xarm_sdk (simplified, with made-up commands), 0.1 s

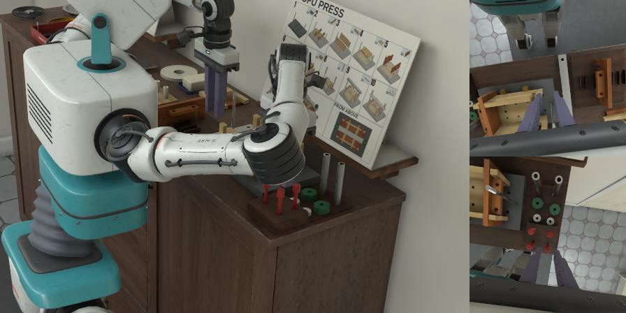R 361 -268 122, 0 0 -100, 9 -100 0, 30. L 384 84 125, 1 0 -100, -9 100 0, 29. Base. Camera -438 -1458 913, 44 77 -46, 88 -48 5
right.set_servo_cartesian([360.9, -268.4, 122.1, -180.0, 0.2, 5.4])
right.set_gripper_position(201)
left.set_servo_cartesian([384.4, 83.7, 124.8, -179.9, 0.7, -174.7])
left.set_gripper_position(193)
base.move(0.0, 0.0, 0.0)

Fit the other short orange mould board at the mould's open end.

right.set_servo_cartesian([360.9, -268.5, 122.1, -180.1, 0.2, 5.4])
left.set_servo_cartesian([374.2, 144.1, 117.8, -180.4, 0.2, -174.7])
base.move(-0.2, 0.1, 0.0)
